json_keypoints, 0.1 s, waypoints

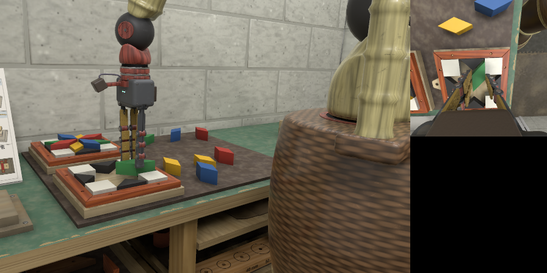R 491 209 947, 0 0 -100, -98 18 0, 34. Base. Camera -138 673 1186, 65 -73 -23, -74 -67 5
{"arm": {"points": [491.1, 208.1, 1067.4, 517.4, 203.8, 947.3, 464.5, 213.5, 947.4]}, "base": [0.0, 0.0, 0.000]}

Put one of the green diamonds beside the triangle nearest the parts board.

{"arm": {"points": [490.0, 205.4, 1057.3, 512.3, 202.4, 937.3, 468.1, 210.2, 937.3]}, "base": [0.2, 0.4, 0.000]}
